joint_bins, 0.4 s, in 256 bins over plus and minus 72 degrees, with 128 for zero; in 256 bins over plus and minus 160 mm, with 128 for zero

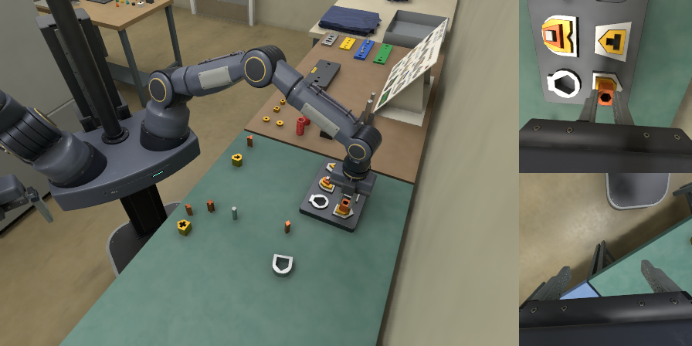R joints -11 1 -11 113 -22 67 9, 352 -272 240, 0 0 -100, 0 100 0, 110. L joints 23 57 -3 45 -16 70 -81, 598 469 71, 0 0 -100, 87 49 0, 22. Torso joints 535. Base. Camera 950 -57 807, -58 38 -72, 55 83 -1

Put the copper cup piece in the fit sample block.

128 128 128 128 128 128 128 255 129 130 128 128 128 126 128 87 128 128 128 128
